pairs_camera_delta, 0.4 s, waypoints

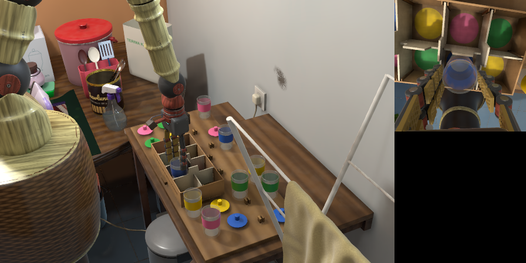R -63 91 1596, 4 84 55, 54 44 -72, 55. Base. Camera 1085, -5 -83 -56

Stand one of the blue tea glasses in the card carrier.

position x=+0 y=+2 z=+1 rotation rx=-0.1 ry=+0.0 rz=+0.0 grip=+15 | base forward=+0 left=+0 turn_left=+0.0
